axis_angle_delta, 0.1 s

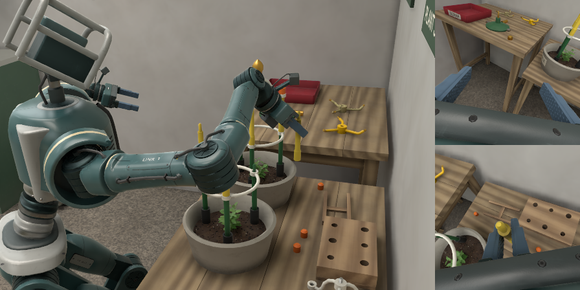R 597 -259 329, 69 -9 -71, -14 -99 0, 13. L 320 401 265, 91 -23 -35, -28 -96 -9, 110. Base. Camera -28 -1110 776, 37 83 -42, 90 -43 -4

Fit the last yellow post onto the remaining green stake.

right position: -4.4 2.6 1.4; rotation: 0.07 0.04 -1.00 2.9; gripper: 0.0
left position: 0.0 0.0 0.0
base: 0.0 0.0 0.0
